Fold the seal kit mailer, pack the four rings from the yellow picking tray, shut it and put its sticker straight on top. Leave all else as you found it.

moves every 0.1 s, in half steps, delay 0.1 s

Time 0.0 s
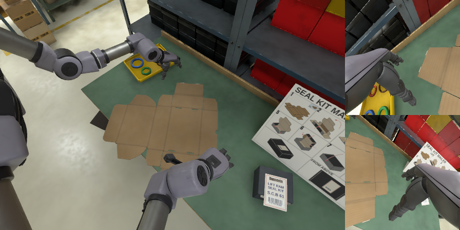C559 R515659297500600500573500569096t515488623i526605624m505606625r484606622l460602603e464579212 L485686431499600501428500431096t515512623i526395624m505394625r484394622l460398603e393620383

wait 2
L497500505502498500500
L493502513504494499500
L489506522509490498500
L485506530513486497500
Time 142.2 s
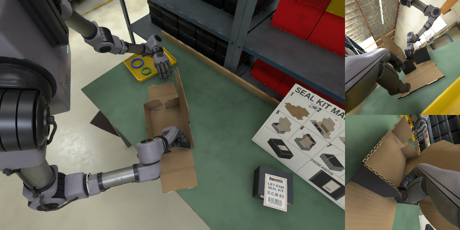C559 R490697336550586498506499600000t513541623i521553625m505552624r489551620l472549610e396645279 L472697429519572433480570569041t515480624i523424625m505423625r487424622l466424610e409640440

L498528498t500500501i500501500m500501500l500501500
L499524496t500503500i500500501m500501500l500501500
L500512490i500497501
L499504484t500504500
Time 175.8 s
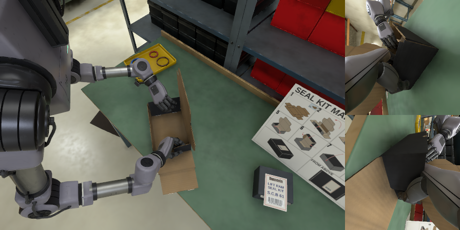C559 R492703329572568511484501599000t513538624i521552624m505552624r489552621l471551610e393643274 L481698387561579502489506599029t515472623i523427625m505428624r487432622l467431610e375648402

L503508507511492478500t501495499i499508499m500503500r500501500l500502500
L500510510497496485500t501495499i499509499
L499508512483498492500t501495499i499510499m500503500r500501500
L499506512486498497500t500494499i499512498m500503499r500502500l500501500
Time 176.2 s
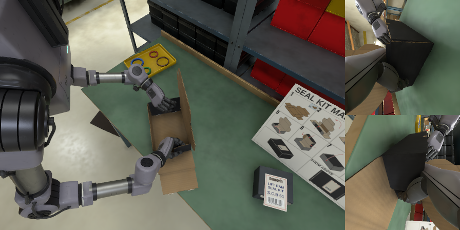C559 R492703329572568511484501599000t513538624i521551624m505552624r489552621l471551610e393643274 L482699388573568506485507599023t516467622i523427625m505431625r488434622l468433610e370647399

Li499513498m500505499
Lt500494498i499513497m500505498r500504499
L501504506504500501500t501493498i499513497m500506498
L501504504516500501500t501492498i499514497r500503499
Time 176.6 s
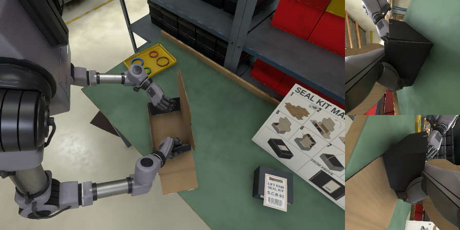C559 R492703329572568511485501599000t513538624i521551624m505552624r489553621l471551610e393643274 L481700388573568504485511598020t515465622i523429625m505431625r488435622l468434610e370647399

L501506504528500504500t502490497i499515497m500507498r500503499l500501500
L502508502532500505500t502489496i499516496m500507498r500503499l501503500
L502508500532500505500t502488496i499515496m500507498
L502506500522500503500t502488496i499515497r500502500
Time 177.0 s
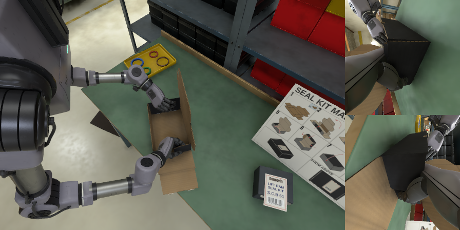C559 R492703329572568511485501599000t513538624i521551624m505552624r489552621l471551610e393643274 L482700388571568517485491598014t515463621i522433625m505435624r488438621l468436610e370646395

Lt502486495i499514497m500504499l500501500
Lt502484494i499514496m500504499l500502500
Lt502482493i499515495m500505499r500502500
Lt503481493i499516496
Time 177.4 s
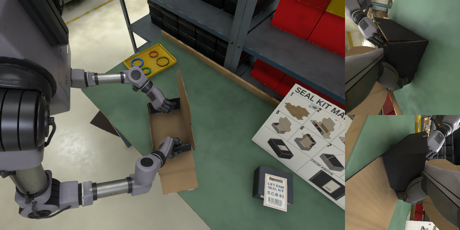C559 R492703329572568511484501599000t513538624i521551624m505552624r489552621l471551610e393643274 L482700388571567522485485598012t515463622i522434625m505437624r488439621l469437610e369646394

Lt503480492i499516496r500502499l500501500
Lt503479491i499517495m500506498r500503499l500501500
L502504502492500500500t503477490i498519494m500507498l500502500
L501502504480500498500
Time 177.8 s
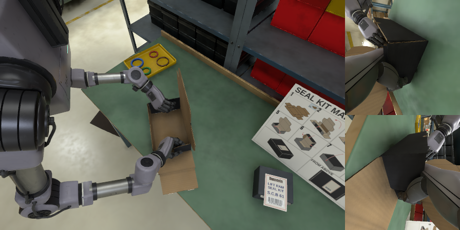C559 R492703329572568511484500599000t513538624i521551624m505552624r489552621l471551610e393643274 L481700388571567521485486598011t515462622i522435625m505438624r488442620l469439610e369646395

L501500506470500496500t504475488i498520493m500508497l500502500
L503500507466500495500t505473488m500509497
L502498509472500496500t506472487i498520493m500510496r500504499l500502500
Lt506471486r500506498l500503499
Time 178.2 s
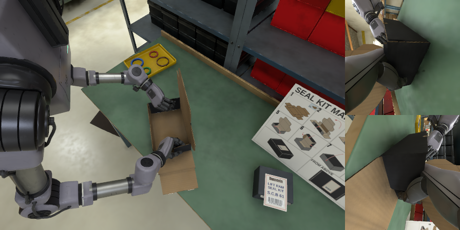C559 R492703329572568511484501599000t513538624i521551624m505552624r489552621l471551610e393643274 L481700388572569507484507598009t514462622i522438625m505438625r488439622l469441610e370647399

L501500504495502497500
Lt507470484i498519492m500511495r501508497l500505499
L501500504504502499500t507469484i498520492l500504499
L502502502518502500500t508468483l500504499
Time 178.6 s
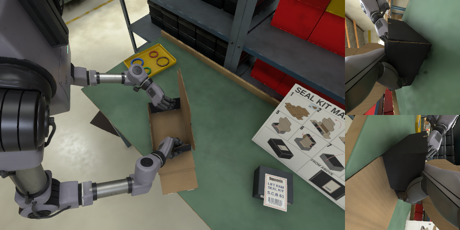C559 R492703329572568511485501599000t513538624i521551624m505552624r489552621l471551610e393643274 L481700388572569506484508598009t513462622i522438625m505438625r488439622l469440610e370647399

L502504498528502502500
L500504498530502502500t507468483i498521491m500511495l499502499
L500506498524500503500
L500506498512500501500
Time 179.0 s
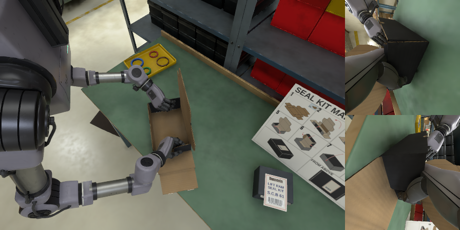C559 R492703330572568511485501599000t513538624i521551624m505552624r489552621l471551610e393643274 L482700389571568518485490598007t515460622i522438625m505440624r488442621l470444609e370646396

hold
L500504500
hold
hold
L500508500496500501500t506474487i499517493m500507497r500503499l499499501
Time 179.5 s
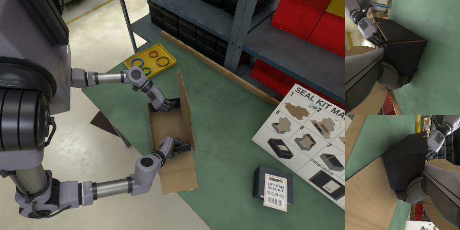C559 R492703330572568511485500599000t513538624i521551624m505552624r489552621l471551610e393643274 L482700389571567522485485598005t515460622i522439625m505441624r488443620l470443608e370646395

L500512500494500501500t506478490i499515495m500505498r500502499
L500514500492500500500t505481491i499513495m500504498r500502500
L500518502492500500500t505483493i499512496r500501500l500501500
L500520502492500500500t505484494i499510497m500503499
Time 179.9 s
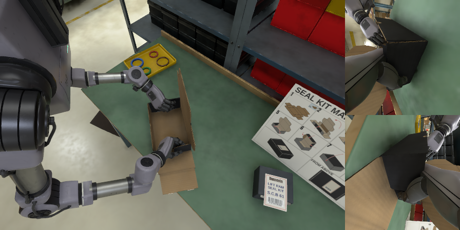C559 R492703330572568511485500599000t513538624i521551624m505552624r489552621l471551610e393643274 L482700389571567519485489598006t514461622i522439625m505441624r488443621l470442609e370646395

L500522502492500500500t503484494i499510497
L499526504492502498500t503485494i499509497
L499528504492502498500
L499532506492504498500t503485494
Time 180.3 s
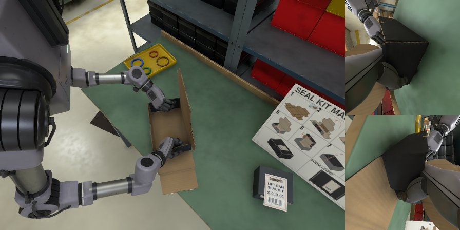C559 R492703329572568511485501599000t513538624i521551624m505552624r489552621l471551610e393643274 L482701388571569516483495598006t514462622i521442624m505441624r488443621l470443609e370646396

L497532505491506496500t504485495i499506498
L497532505
Lt504486495r500501500
Lm500501500
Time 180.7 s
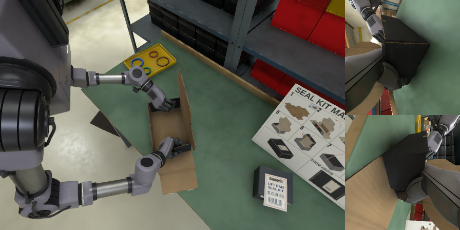C559 R492703329572568511485501599000t513538624i521551624m505552624r489552621l471551610e393643274 L482702388569570515481498598005t512463623i521443624m505442624r488443621l470443609e370646397

hold
hold
L497524505487506493500t505482493i499507497m500502499r500502499
L497520505485506493500t507470485i499514494m500506497r500504499l500501500
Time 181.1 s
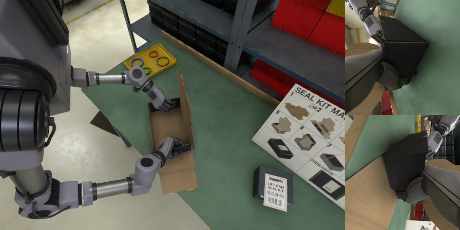C559 R492703329572568511485501599000t513538624i521551624m505552624r489552621l471551610e393643274 L482702388570570516482496598005t513463622i521443624m505442624r488443621l470443609e370647397

L497514505484508490500t507466482i499516493m500507497
L497510505486508491500t508465481i499518493m500508497l500502499
L499504506488510491500i499517492r500505498l500503499
L498500508488512489500t508465480m500508496l500503499
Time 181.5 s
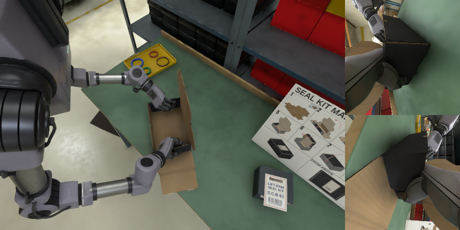C559 R492703329572568511485501599000t513538624i521551624m505552624r489552621l471551610e393643274 L482701388570571513480503598003t512462622i521444624m505443624r488442622l470442609e370647398

L498494508488510489500i499517492l500502499
L498492508488508489500
L499492506
hold
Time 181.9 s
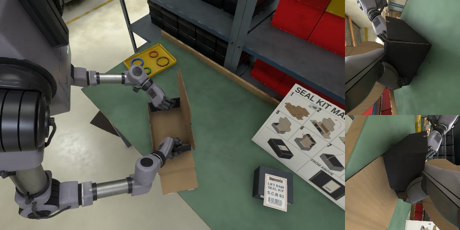C559 R492703329573568511485501599000t513538624i521551624m505552624r489553621l471552610e393643274 L481701388570571508481508598003t513462623i521445624m505443624r488442622l469440609e370647399

hold
L499494504498506491500
L500496502509506494500
L500498500521508496500
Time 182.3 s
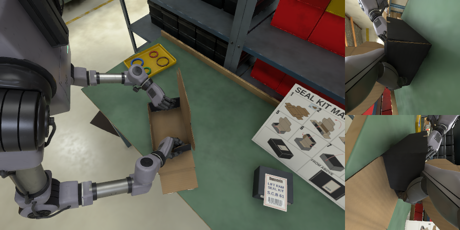C559 R492703329573568511485501599000t513538624i521551624m505552624r489553621l471552610e393643274 L481701389571570509482506598003t513462623i521445624m505443624r488442622l469441609e370647398

L501500496529508498500t506465480l500501500
L501500496529504498500
L501500496517502497500t505466481i498520491
hold
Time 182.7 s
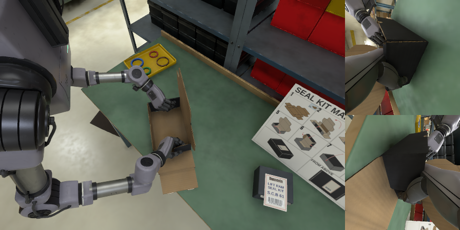C559 R492703330572568511485501599000t513538624i521551624m505552624r489552621l471551610e393643274 L481701389570568521484485598003t514461622i521443624m505443623r488445621l470442609e370646395

hold
hold
L500506500498500498500t503470485i499516493m500505498r500501500
L500508500495500497500t501474488i499514494m500504499r500500501
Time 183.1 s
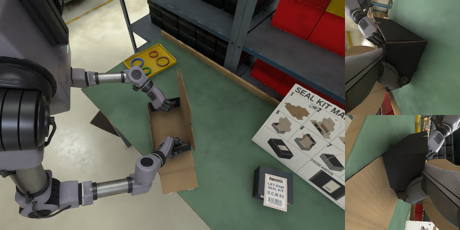C559 R492703330572568511485500599000t513538624i521551624m505552624r489552621l471551610e393643274 L482701389570568521485485598003t514462623i521443624m505444623r488445620l470442609e370646395

L500510500493500496500t501477490i499512495m500503499
L500512502493500496500t500479491i499511496
L500514502495502497500t501480492i499510496m500502499r500501500
L500518502495502497500t501481493i499509497
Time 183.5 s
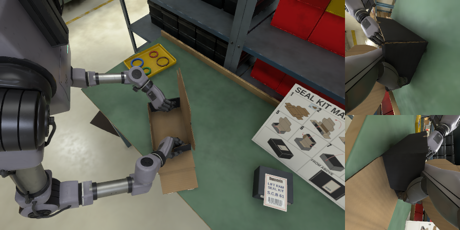C559 R492703330572568511485501599000t513538624i521551624m505552624r489552621l471551610e393643274 L482701388571569518483491598004t513463623i521444624m505444624r488444622l470442609e370646396

L499522504493504496500t504482493i499508497r500503499
L499524504491504496500i499507497
L499528504493504494500
L499530504493506492500t504482494i500506498m500501500
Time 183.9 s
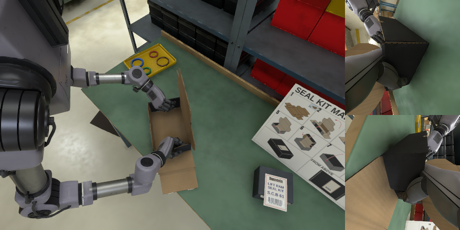C559 R492703329572568511485501599000t513538624i521551624m505552624r489552621l471551610e393643274 L482702388570570516482496598004t513463623i521444624m505444623r488444622l470442609e370646396

L497530505495508493500t504482494
hold
hold
Lt505483494
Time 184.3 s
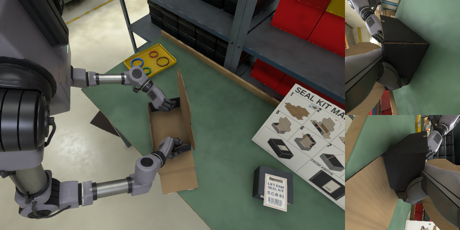C559 R492703329572568511485501599000t513538624i521551624m505552624r489553621l471552610e393643274 L482702388570570516481497598005t512464623i521445624m505443624r488444622l470442609e370646396

hold
hold
L497524505487506493500t506473488i499511496m500504498r500504498
L497518505485506493500t507464480i499516492m500507496r500505498l500501500
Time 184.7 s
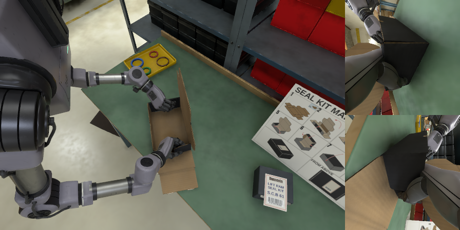C559 R492703329572568510485501599000t513538624i521551624m505552624r489553621l471552610e393643274 L482702388570570516482496598005t513464623i521444624m505443624r488444622l470442609e370646396

L497514505485508493500t507463479i499517492l500501500
L497508505486508491500t508462479i499518491m500508496
L497502505488510489500i499518492l500501500
L499498506490510490500
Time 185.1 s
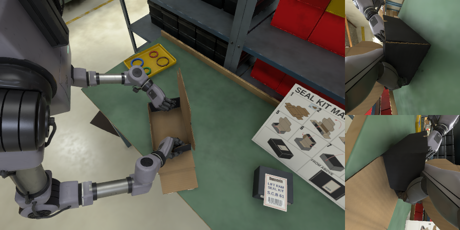C559 R492703329572568510485501599000t513538624i521551624m505552624r489553621l471552610e393643274 L482702388570571511480504598003t512463623i521445624m505444623r488443622l470442609e370647398

L499494506488510489500
L499490506488508489500l500503499
hold
hold
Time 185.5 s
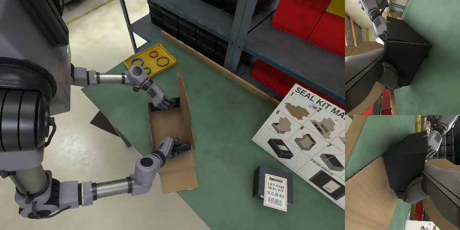C559 R492703329573568511485501599000t513538624i521551624m505552624r489553621l471552610e393643274 L481701388570571508481508598003t513463623i521446624m505444624r488443622l469441609e370647399

hold
L499494504498506491500
L500496502509506494500
L500498500524506495500
L500500498529506496500t506463479r501507497l500502500
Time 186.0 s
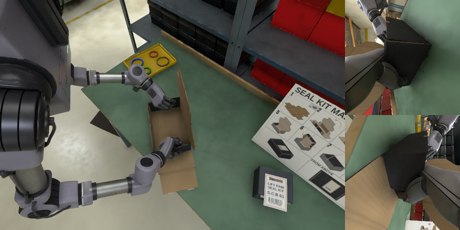C559 R492703329573568511485501599000t513538624i521551624m505552624r489553621l471551610e393643274 L481701388570571512482501598003t513462623i521445624m505443624r488443622l470442609e370647398

L499500496529506498500
L498500498519504498500i498520489m500509496
hold
Li498521490m500508497r500503499l500501500
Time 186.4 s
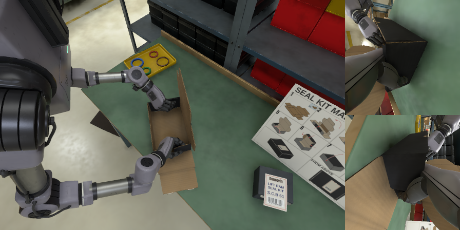C559 R492703330572568511485501599000t513538624i521551624m505552624r489552621l471551610e393643274 L481701389570569522485485598003t514462623i521443625m505444623r489446621l470443609e370646395

hold
hold
L500504500497500497500t503469484i499517493m500506498l500501500
L500508502495500497500t502473487i499515494m500505498r500502499
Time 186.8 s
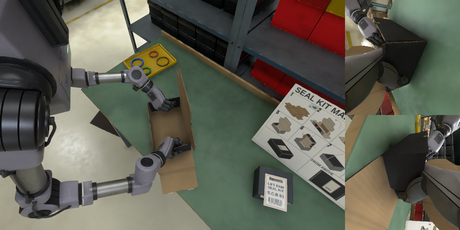C559 R492703330572568511485500599000t513538624i521551624m505552624r489552621l471551610e393643274 L481701388570568521485485598003t514462623i521443624m505444624r489446621l470444609e370646395

L500510502495500497500t502475489i499513495m500504498
L498510502493500496500t501478490i499512495m500503498
L498514502493500496500t501479491m500503499r500501500
L498516502493502496500t501480492i499511496m500502499
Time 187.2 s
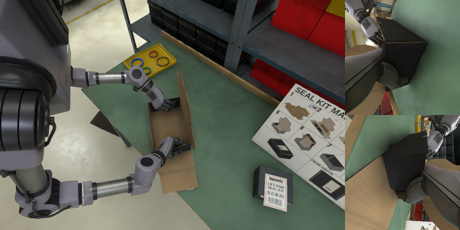C559 R492703330572568511485501599000t513538624i521551624m505552624r489552621l471551610e393643274 L482702388570569518483492598004t513463623i521444624m505444623r489445622l470445609e370646396

L497520503493502494500t504480492i499508497r500503499
L497522503493504494500
L497526503493506494500t505481493
L497528503491506494500
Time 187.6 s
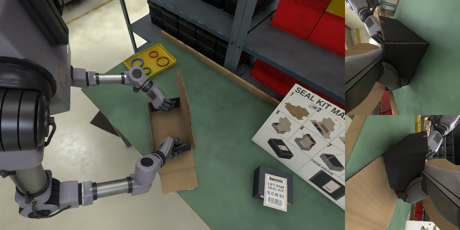C559 R492703329572568511485501599000t513538624i521551624m505552624r489553621l471551610e393643274 L482702388570570515482497598004t513464623i521445624m505444623r489445622l470445609e370646396

L497530505i499506498m500502500
hold
Lt505481493r500503499
hold
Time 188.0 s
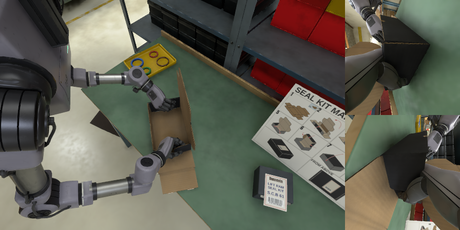C559 R492703329572568510485501599000t513538624i521551624m505552624r489553621l471552610e393643274 L482702388569570515481498598005t512464623i521445624m505444624r488445622l470444609e370646397

hold
R498508502t502507498i500498499m500498500r500499500l500498500 L498522502501502494500t506473488i499511495m500504498r500504498l500501500
R496502501502498498500t500501500i500499500m500499500r500499500l500499500 L498516502507496495500t507468485i499513494m500506497r500505498
R496498501502498500500t500499500i500501500m500501500r500501500l500501500 L498514500506498493500t507468485i499515494m500507497l500502500
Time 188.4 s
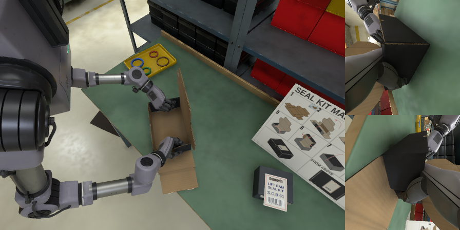C559 R492703330572568511485501599000t513537624i521551624m505552625r489553621l471552610e393643274 L481702388568571519478495597004t512463623i521444624m505444624r488444622l470444609e370646396

R496494501502500500500l500502500 Lr500505498
Rt500500499i500501500m500502500r500502500
R498490502t500502500i500499500m500499500r500500499l500499500 Ll500503499
R500456502t500498500i500503500m500503500r500503500l500502500
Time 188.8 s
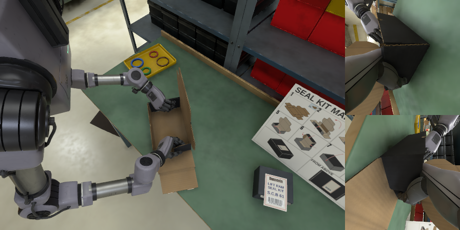C559 R491702330572569511485500599002t512536624i521552624m505553625r489554621l471553610e393643273 L481702388569569520478494597004t512463623i521445624m505444624r488444622l470445609e369646394

R500420498t500499500i500501500m500501500r500502500
R499412487502498502500t501495499i501506500m500506500r499506501l498507500
R496420479503496507500t502492500i501510501m500510501r499510500l498509499
R497442467509492514500t502489501i501514501m500513501l497513500
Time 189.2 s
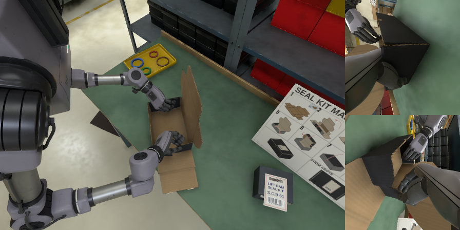C559 R491684328570570513483499599012t513531624i521558624m505559625r488560622l470559610e394640262 L481702388569569520478494597004t512463623i521445624m505444624r488444622l470446609e369646394

R496468454513486523500t502488501i501514501m500514501r499510500l497514499
R496484444516484528500t501488500i501513500m500513500r499512500l498511500
R495490440516484530500t501489500i501512500m500512500r499512500l498511500
R495498440516486530500t500493500r499510500l498509500
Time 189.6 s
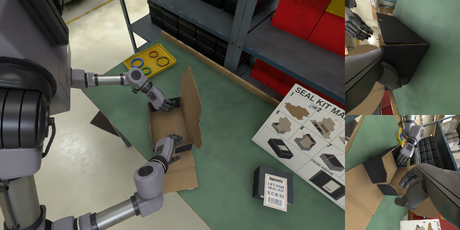C559 R489679317553580528474484595042t515518624i523574625m505575625r487574621l466574610e406632241 L481702388569569520478494597004t512463623i521445624m505444624r488444622l470446609e369646394

R492504441516486530500
R490510443518488530500i500502500
R489518447518492528500
R487526448520494529500
